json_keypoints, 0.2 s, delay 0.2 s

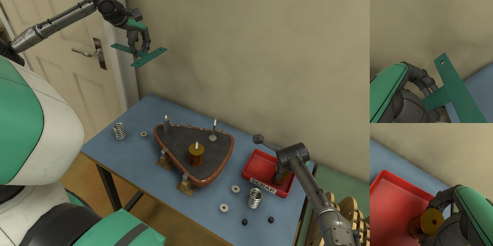R 606 -361 856, -1 -1 -100, 98 -18 -1, 36, tips 15 21 124, 24 72 125, 6 72 125, -10 42 56, -22 42 51. L 622 228 1117, 0 0 -100, -100 0 0, 24, tips 14 -28 124, 24 -67 125, 6 -67 125, -10 -43 56, -22 -42 51. Base. Camera 37 -315 1514, 63 37 -69, 53 -85 2
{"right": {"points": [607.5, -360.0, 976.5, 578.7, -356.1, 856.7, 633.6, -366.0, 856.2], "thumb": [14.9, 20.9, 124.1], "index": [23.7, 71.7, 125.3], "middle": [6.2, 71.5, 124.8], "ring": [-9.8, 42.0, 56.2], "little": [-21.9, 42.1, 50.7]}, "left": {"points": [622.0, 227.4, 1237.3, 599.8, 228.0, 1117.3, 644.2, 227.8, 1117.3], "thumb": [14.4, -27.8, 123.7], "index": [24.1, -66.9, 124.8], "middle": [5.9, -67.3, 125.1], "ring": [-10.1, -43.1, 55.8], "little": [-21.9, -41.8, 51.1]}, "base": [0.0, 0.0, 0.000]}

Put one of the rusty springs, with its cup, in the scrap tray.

{"right": {"points": [607.0, -360.0, 978.0, 584.4, -357.2, 858.2, 627.0, -364.8, 857.8], "thumb": [14.3, 20.3, 124.1], "ring": [-10.0, 41.8, 56.4], "little": [-21.2, 41.3, 51.2]}, "left": {"points": [621.3, 227.8, 1238.7, 606.6, 228.4, 1118.7, 636.3, 228.2, 1118.8], "thumb": [16.5, -52.7, 114.8], "index": [22.3, -54.1, 120.9], "middle": [5.5, -55.1, 120.1], "ring": [-10.2, -43.4, 55.5], "little": [-21.3, -41.0, 51.7]}, "base": [-0.1, -0.1, 0.000]}
